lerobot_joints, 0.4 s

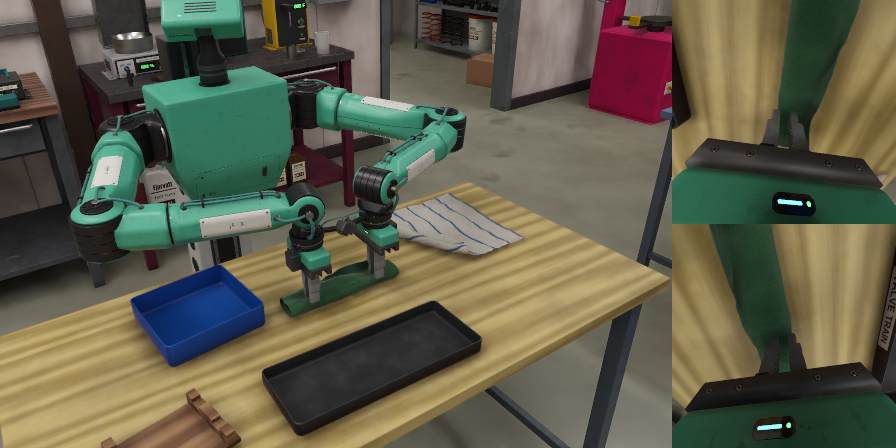R joints 87 23 -89 96 86 -89 -14, 578 -37 34, 1 1 -100, 100 -5 1, 13. L joints 86 33 -88 100 86 -91 -26, 585 123 35, 0 0 -100, -100 5 0, 13. Torso joints 507. Base. Camera 1462 -489 736, -76 44 -48, 53 85 -4
{"right_j1.pos": 86.8, "right_j2.pos": 22.9, "right_j3.pos": -89.2, "right_j4.pos": 95.9, "right_j5.pos": 86.4, "right_j6.pos": -89.3, "right_j7.pos": -14.0, "right_grip.pos": 12, "left_j1.pos": 85.7, "left_j2.pos": 33.4, "left_j3.pos": -87.6, "left_j4.pos": 99.7, "left_j5.pos": 86.3, "left_j6.pos": -90.6, "left_j7.pos": -26.4, "left_grip.pos": 11, "t1.pos": 507.3, "forward.pos": 0.0, "left.pos": 0.0, "turn_left.pos": 0.0}

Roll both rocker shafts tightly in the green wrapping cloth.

{"right_j1.pos": 86.7, "right_j2.pos": 22.8, "right_j3.pos": -89.2, "right_j4.pos": 95.5, "right_j5.pos": 86.2, "right_j6.pos": -89.2, "right_j7.pos": -14.3, "right_grip.pos": 12, "left_j1.pos": 85.6, "left_j2.pos": 33.3, "left_j3.pos": -87.7, "left_j4.pos": 99.6, "left_j5.pos": 86.0, "left_j6.pos": -90.4, "left_j7.pos": -26.5, "left_grip.pos": 11, "t1.pos": 507.0, "forward.pos": 0.0, "left.pos": -0.1, "turn_left.pos": 0.0}
